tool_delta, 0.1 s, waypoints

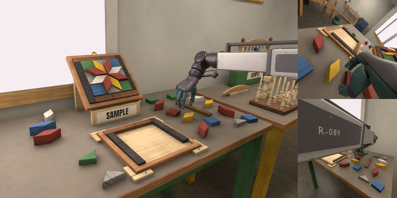R 194 377 986, 0 100 0, -76 0 -65, 51, tips 15 15 122, 24 80 123, 7 81 123, -8 32 78, -18 33 70. Base. Camera 1281, 2 34 94, 100 -5 0

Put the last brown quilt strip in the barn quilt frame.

R467406519501500496501t500500500i500500500r500500500l500500501 B500499500
